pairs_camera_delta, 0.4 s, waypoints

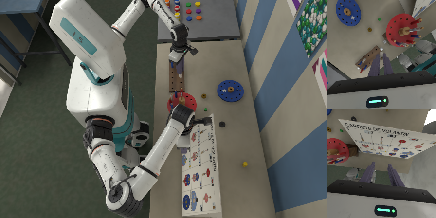R 84 147 957, 9 49 87, -4 87 -49, 48. L 89 -205 1217, 8 48 87, -54 76 -37, 13. Base. Camera 1226, -8 -49 -87

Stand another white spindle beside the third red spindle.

R: position x=+0 y=+0 z=+0 rotation rx=+0.1 ry=+0.0 rz=+0.0 | L: position x=+30 y=+77 z=-22 rotation rx=-0.3 ry=+0.4 rz=-0.2 grip=-5 | base forward=+0 left=+0 turn_left=+0.0
